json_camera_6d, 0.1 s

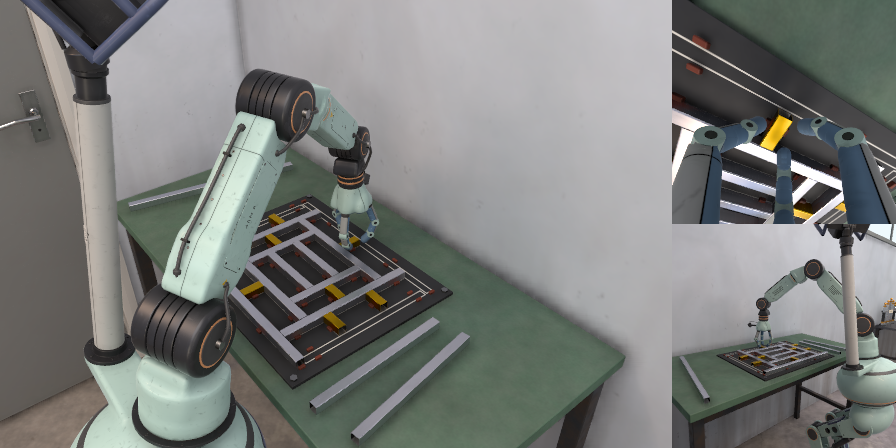R 40 34 1405, 5 84 54, 61 41 -68, 40, tips 0 -31 147, 23 13 147, -23 13 147. Base. Camera 844, -3 -83 -56
{"arm": {"position": [0.040, 0.034, 1.405], "rotation": [0.793, -0.363, 0.490, 0.608, 0.406, -0.682], "gripper": 0.040, "thumb": [0.000, -0.031, 0.147], "index": [0.023, 0.013, 0.147], "middle": [-0.023, 0.013, 0.147]}, "base": [0.000, 0.000, 0.000]}

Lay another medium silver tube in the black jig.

{"arm": {"position": [0.045, 0.032, 1.379], "rotation": [0.787, -0.366, 0.496, 0.615, 0.403, -0.678], "gripper": 0.044, "thumb": [0.000, -0.030, 0.147], "index": [0.026, 0.015, 0.147], "middle": [-0.026, 0.015, 0.147]}, "base": [0.000, 0.000, 0.000]}
